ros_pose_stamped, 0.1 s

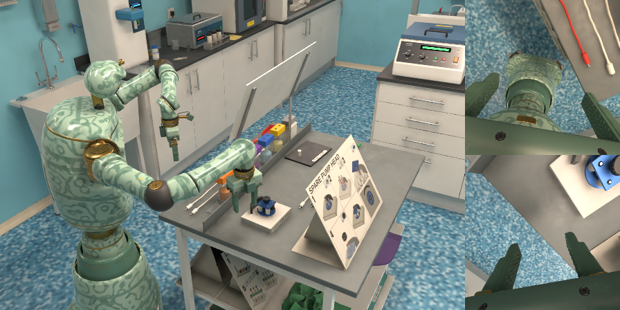R 526 -433 156, 0 1 -100, 97 26 1, 60. L 348 -6 170, 0 0 -100, 0 -100 0, 110. Base. Camera 213 -1588 1030, 20 85 -49, 97 -26 -4
right_pose: {position: {x: 0.5260, y: -0.4327, z: 0.1555}, orientation: {x: -0.609, y: -0.793, z: -0.004, w: 0.001}}
right_gripper: {position: 0.0596}
left_pose: {position: {x: 0.3483, y: -0.0058, z: 0.1696}, orientation: {x: -1.000, y: -0.001, z: 0.000, w: 0.001}}
left_gripper: {position: 0.1100}
base: {forward: 0.0000, left: 0.0000, turn_left: 0.000}

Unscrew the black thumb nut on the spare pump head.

right_pose: {position: {x: 0.5508, y: -0.4055, z: 0.1559}, orientation: {x: -0.783, y: -0.622, z: -0.004, w: 0.000}}
left_pose: {position: {x: 0.3484, y: -0.0058, z: 0.1695}, orientation: {x: -1.000, y: -0.001, z: 0.001, w: 0.001}}
base: {forward: 0.0001, left: 0.0000, turn_left: 0.000}
